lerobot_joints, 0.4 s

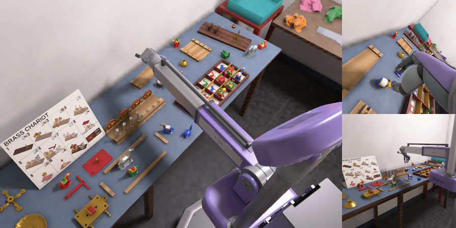R joints -3 87 309 -36 -77 73, 888 -60 139, -5 -3 -100, 41 -91 0, 33, tips 15 24 122, 24 72 123, 6 72 123, -9 32 78, -18 32 70. Torso joints 682. Base. Camera -113 593 1405, 46 -35 -82, -55 -84 5
{"j1.pos": -2.8, "j2.pos": 87.0, "j3.pos": 308.8, "j4.pos": -36.4, "j5.pos": -77.0, "j6.pos": 72.7, "grip.pos": 36, "thumb_x.pos": 15.0, "thumb_y.pos": 23.5, "thumb_z.pos": 121.8, "index_x.pos": 23.8, "index_y.pos": 71.7, "index_z.pos": 123.1, "middle_x.pos": 5.9, "middle_y.pos": 71.9, "middle_z.pos": 123.3, "ring_x.pos": -8.5, "ring_y.pos": 31.6, "ring_z.pos": 78.1, "little_x.pos": -18.1, "little_y.pos": 32.1, "little_z.pos": 70.0, "t1.pos": 682.0, "forward.pos": 0.0, "left.pos": 0.0, "turn_left.pos": 0.0}

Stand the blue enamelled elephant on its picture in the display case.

{"j1.pos": -2.5, "j2.pos": 83.2, "j3.pos": 306.8, "j4.pos": -36.0, "j5.pos": -71.7, "j6.pos": 71.5, "grip.pos": 42, "thumb_x.pos": 15.1, "thumb_y.pos": 20.0, "thumb_z.pos": 122.6, "index_x.pos": 23.8, "index_y.pos": 75.5, "index_z.pos": 123.1, "middle_x.pos": 5.9, "middle_y.pos": 74.7, "middle_z.pos": 123.3, "ring_x.pos": -8.5, "ring_y.pos": 31.5, "ring_z.pos": 77.7, "little_x.pos": -17.9, "little_y.pos": 31.8, "little_z.pos": 70.1, "t1.pos": 681.9, "forward.pos": 0.1, "left.pos": 0.0, "turn_left.pos": 0.0}
